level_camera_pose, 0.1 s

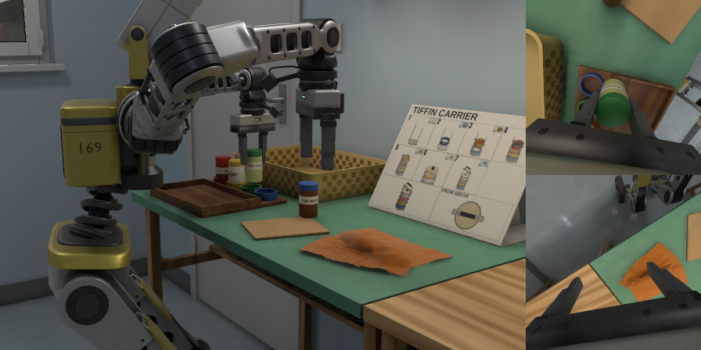R 93 209 1158, 0 100 0, -23 0 97, 110. L -28 315 1718, 0 100 0, -83 0 -56, 46. Base. Camera 446, 0 20 98, 100 1 0
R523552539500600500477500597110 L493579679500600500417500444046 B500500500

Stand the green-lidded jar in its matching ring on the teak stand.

L492579692500600500417500444036
